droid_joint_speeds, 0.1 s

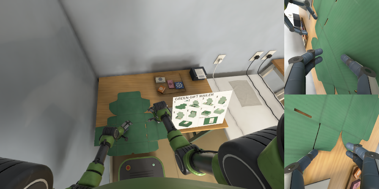R joints -10 1 72 -2 -83 -16, 483 -131 39, 45 23 -86, 77 39 50, 72, tips 0 -44 146, 12 44 147, -12 45 147. L joints -14 -14 82 8 -57 -36, 408 67 41, 54 -57 -62, -43 45 -79, 46, tips 0 32 145, 12 -31 147, -12 -31 147. Torso joints 833. Base. Camera 98 -6 1023, 51 -5 -86, -10 -99 0

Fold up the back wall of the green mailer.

[0.02, 0.09, 0.08, -0.36, -0.28, -0.24, 0.32, 0.000, -0.011, -0.005, 0.000, 0.000, 0.000, 0.000, 0.000, 0.000, 0.08, -0.14, 0.32, 0.02, -0.21, -0.13, 0.59, 0.000, 0.000, 0.000, 0.000, 0.000, 0.000, 0.000, 0.000, 0.000, 0.001, 0.000, 0.000, 0.00]
